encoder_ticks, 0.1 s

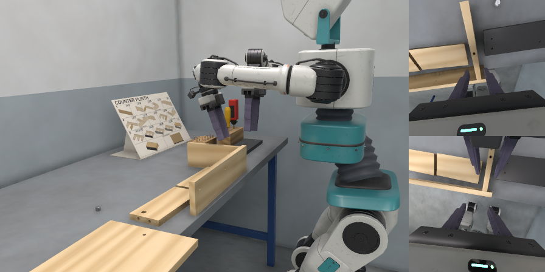R joints 90 21 -76 118 -85 93 -82, 325 4 178, 0 18 -98, 0 -98 -18, 66. L joints 95 4 -94 65 -67 99 -119, 439 -4 139, -33 1 -94, -1 -100 -1, 44. Torso joints 315. Base. Camera -64 1169 420, 44 -87 -21, -90 -44 -3
3073,2286,1187,3393,1086,3101,1113,66,3132,2098,977,2789,1285,3171,696,44,315,0,0,2048

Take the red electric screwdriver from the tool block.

3071,2287,1186,3388,1085,3101,1107,66,3130,2095,976,2780,1284,3173,691,44,315,25,0,2048
